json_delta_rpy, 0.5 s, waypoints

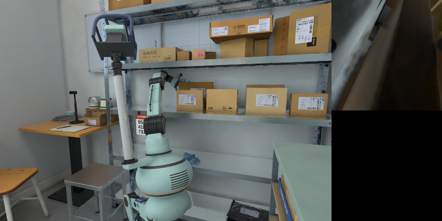R 294 -498 1087, -73 -49 -49, -56 83 0, 141, tips 0 -79 147, 68 39 147, -68 39 147. Base. Camera -1088 603 1169, 83 -53 -15, -54 -84 -2

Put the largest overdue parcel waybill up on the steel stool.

{"arm": {"position": {"x": 0.1, "y": -0.1, "z": 0.2}, "rotation": {"roll": 0.0, "pitch": 0.1, "yaw": 0.1}, "grip": 0.81, "thumb": {"thumb_x": 0.0, "thumb_y": 28.5, "thumb_z": 5.5}, "index": {"index_x": -7.0, "index_y": -4.1, "index_z": 0.9}, "middle": {"middle_x": 7.3, "middle_y": -4.1, "middle_z": 0.9}}}
